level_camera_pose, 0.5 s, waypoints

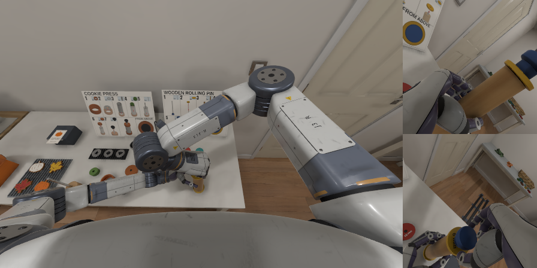R -16 468 181, 1 100 0, 98 -1 18, 31, tips 15 15 124, 15 79 125, 6 44 74, -10 40 66, -22 39 60. L -12 607 187, 86 4 -50, -50 2 -86, 40, tips 15 -15 124, 21 -70 126, 4 -71 125, -12 -72 121, -28 -68 109. Base. Head 0 54. Camera 767, 0 81 58, 100 0 0
R496617295501600500598499518031t500500500i500500500m500500500r500500500l500500500 L497652297586504450450502414040t500500500i500500500m500500500r500500500l500500500 B500500500 E500500

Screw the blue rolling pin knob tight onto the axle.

R496617296501600500598499517025t500503500i500496500l500500499 L497653297586504450450501413025t498467491i500514496m500506498r500503500l500502500
